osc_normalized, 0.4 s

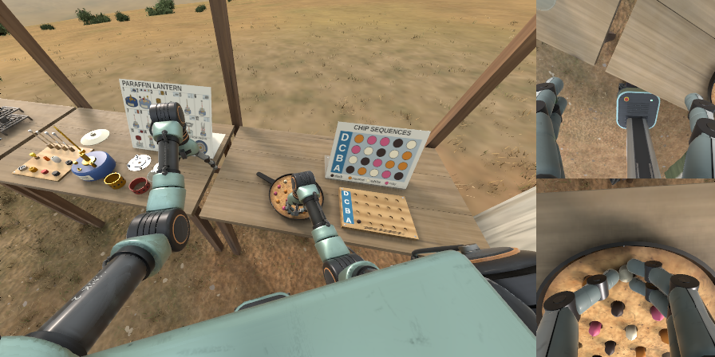R 473 -231 39, 0 0 -100, 41 91 0, 9, tips 0 -16 146, 12 10 147, -12 11 147. L 628 152 267, 0 0 -100, 0 -100 0, 126, tips 0 75 145, 12 -74 147, -12 -74 147. Base. Camera 127 -17 793, 59 -14 -79, -23 -97 0

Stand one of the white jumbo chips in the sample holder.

[0.000, 0.000, 0.000, 0.000, 0.000, 0.000, 1.00, 0.000, 0.059, -0.020, 0.000, -0.036, -0.018, 0.000, -0.043, -0.015, 0.000, 0.000, 0.000, 0.000, 0.000, 0.000, -1.00, 0.000, 0.000, 0.000, 0.000, 0.000, 0.000, 0.000, 0.000, 0.000, 0.000, 0.000, 0.000]
